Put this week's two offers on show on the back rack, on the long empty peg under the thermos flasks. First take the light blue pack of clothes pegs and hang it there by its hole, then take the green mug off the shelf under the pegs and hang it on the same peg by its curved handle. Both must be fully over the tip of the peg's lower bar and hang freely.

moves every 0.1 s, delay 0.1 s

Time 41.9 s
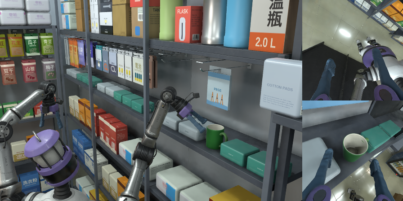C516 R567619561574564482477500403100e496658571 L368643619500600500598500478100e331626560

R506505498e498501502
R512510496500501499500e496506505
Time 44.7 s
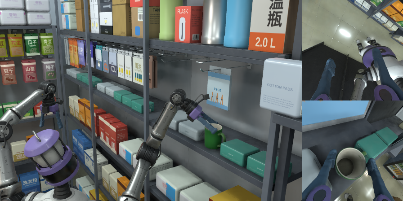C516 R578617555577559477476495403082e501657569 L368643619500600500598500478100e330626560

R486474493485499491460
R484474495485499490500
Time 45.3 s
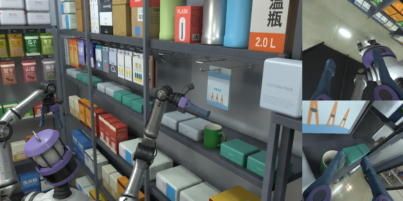C516 R567599551587532463473468409043e497659571 L368643620500600500598500478100e330626560

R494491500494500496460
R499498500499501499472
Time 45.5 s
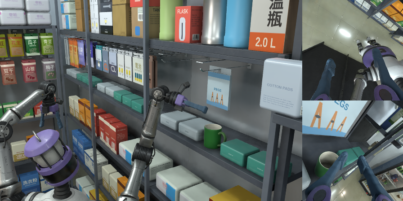C516 R565596551589524461471462412015e495659572 L368643619500600500598500478100e331626560

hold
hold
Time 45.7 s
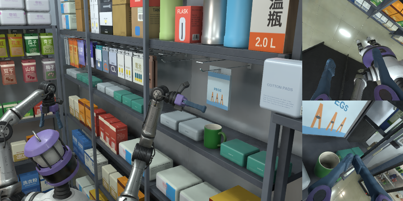C516 R565595551589524460470462412000e495660572 L368643619500600500598500478100e331626560

hold
R500504502503499502521
R500509503505499505540
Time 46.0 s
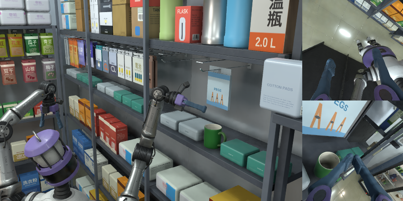C516 R565595551588524460470462412000e495660572 L368643619500600500598500478100e331626560

R500514505509499507540
R501517507512498509540
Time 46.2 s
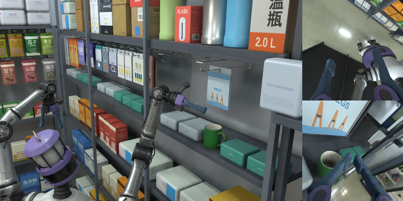C516 R565597552588528462472465411016e494659572 L368643619500600500598500478100e331626560

R501519508513497511540
R501521508513497512540
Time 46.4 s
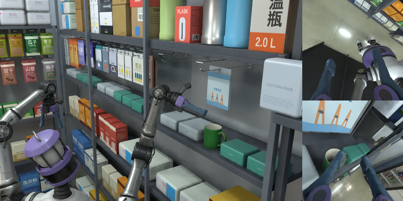C516 R565601553586537466476471407054e494657571 L368643620500600500598500478100e331626560

R500521508514497512526
R500520508514497511500
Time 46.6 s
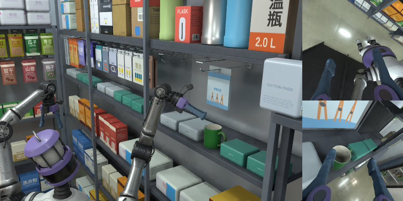C516 R565606555583548472480478404094e494655570 L368643619500600500598500478100e331626560

R500519508513497511500e494490494
R500518508512498510500e490489495
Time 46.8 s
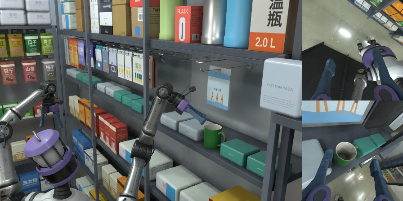C516 R565610557579557479484487402099e493654569 L368643619500600500598500478100e331626560

R499513506510498508500e491491496
R499509504506499505500e495494497
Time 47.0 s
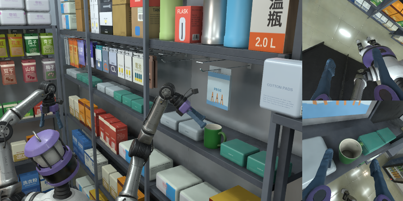C516 R565614559575565486486495401099e491651568 L368643619500600500598500478100e331626560

R500505502503499503500
hold
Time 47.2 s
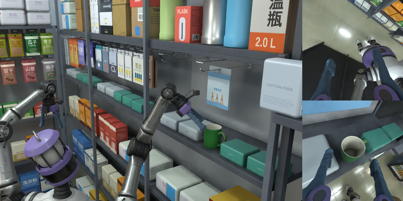C516 R565616560572569490487499401099e490650567 L368643619500600500598500478100e330626560

hold
hold
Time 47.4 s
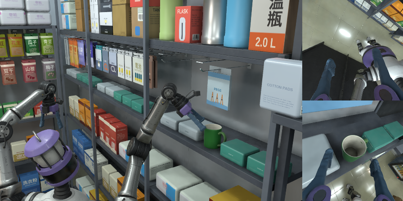C516 R565617560571570491488500401099e490650566 L368643619500600500598500478100e331626560

R506505500
R512510499
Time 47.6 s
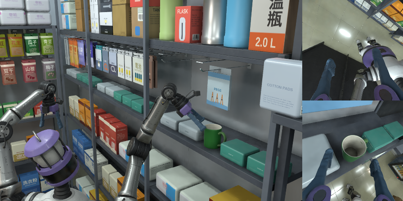C516 R565617560571570491488500401099e490650566 L368643619500600500598500478100e331626560

R517516498
R520519497500501500500
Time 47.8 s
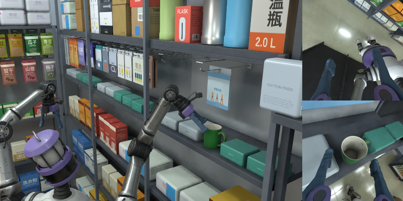C516 R569620560571570491488500401099e491651567 L368643619500600500598500478100e331626560

R519518497
R516515498
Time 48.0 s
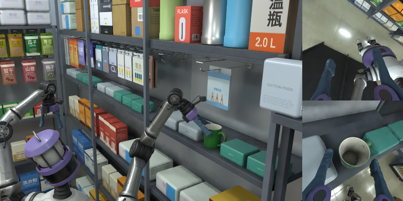C516 R573624559571570491487500401099e493654569 L368643619500600500598500478100e331626560

R512512499
R510510498
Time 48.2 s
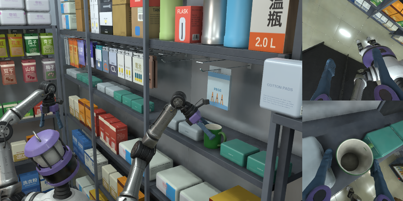C516 R577628559571570491487500401099e495657570 L368643619500600500598500478100e331626560

R506506499
hold
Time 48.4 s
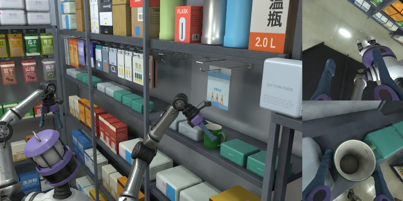C516 R578629558571570491487500401099e496657571 L368643619500600500598500478100e331626560

hold
R499499500500500499460
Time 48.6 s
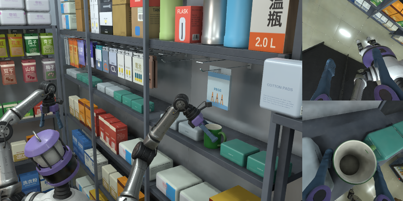C516 R579629558571570491487500401099e496658571 L368643619500600500598500478100e331626560

R499499500500500499460
R500500500500500500460
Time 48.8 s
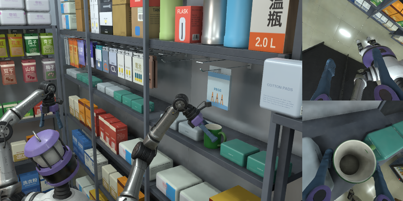C516 R578629558572569491487500401099e496658571 L368643619500600500598500478100e331626560

R500500500500500500460
R500500500500500500490
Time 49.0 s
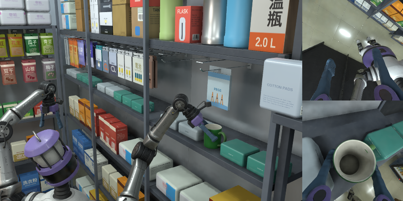C516 R578629558572569491487500401085e495658571 L368643619500600500598500478100e331626560

R500500500500500500490
R501500500500500501490
hold
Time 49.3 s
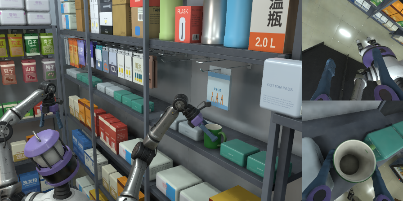C516 R578629558572569491487500401085e495658571 L368643619500600500598500478100e331626560

R500501500500500500500
hold
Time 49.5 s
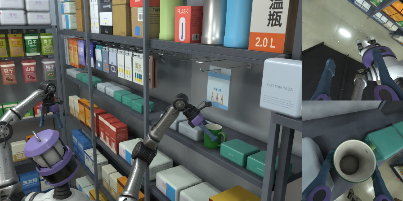C516 R578629558571570491487500401085e496658571 L368643619500600500598500478100e331626560

hold
hold
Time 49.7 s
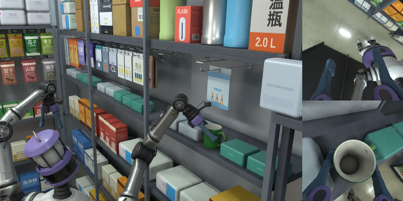C516 R578629558572569491487500401085e496658571 L368643619500600500598500478100e331626560

hold
R500491500
R499480499499500500500
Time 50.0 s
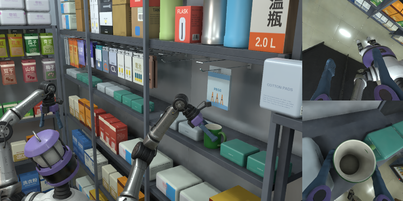C516 R578628559571569491487500401085e496657570 L368643620500600500598500478100e331626560

R496468496497500498500
R491462494494500495500
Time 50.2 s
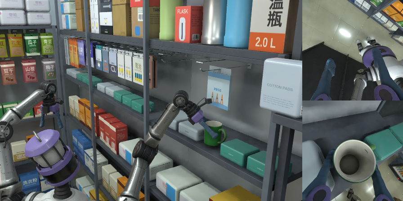C516 R578622558572569489487498401085e497652567 L369643620500600500598500478100e331626560

R487465492490501492500
R486470491487501490500e489498502
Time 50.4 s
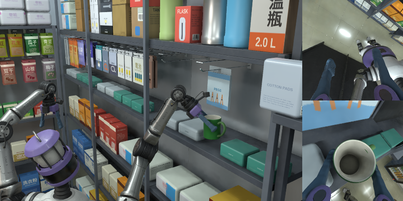C516 R576615556574565485486494401085e497650565 L368643619500600500598500478100e331626560

R485473493485501489500
R484474495485501490500
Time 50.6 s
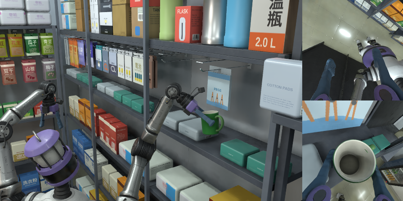C516 R573609554579557478485484402084e495650565 L368643620500600500598500478100e331626560

R484474497485501490500
R484474497485501490500
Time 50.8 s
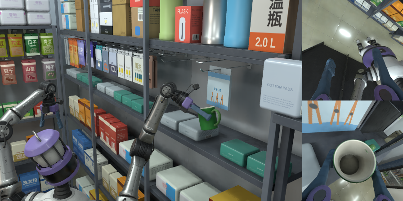C516 R570603554583548472483475405085e493650566 L368643620500600500598500478100e330626560

R484474498485502489500
R484474499486502489500
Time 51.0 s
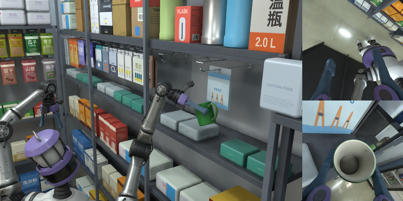C516 R566598553586538466479465408084e491652568 L368643619500600500598500478100e330626560

R484474499486501490500
R484473499485501490500
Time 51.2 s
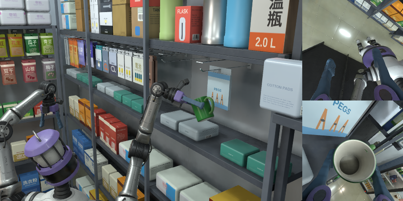C516 R563592553588527462475458413084e490653569 L368643620500600500598500478100e330626560

R483473499485501490500
R483473499485501490500
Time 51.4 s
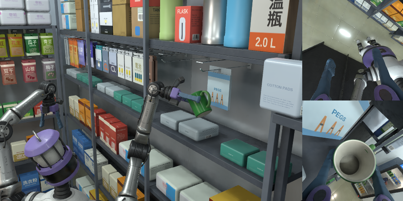C516 R559586552590516459471450418084e489654570 L368643619500600500598500478100e330626560

R484473499485501489500e493507506
R485473499486502489500e494506505
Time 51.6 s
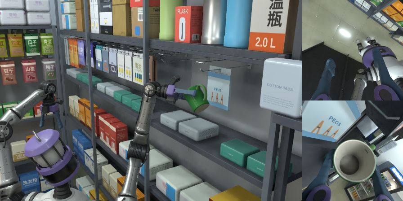C516 R555580552590504457466444425084e488656572 L368643619500600500598500478100e330626560

R489471501486501490500
R494470503487501491500
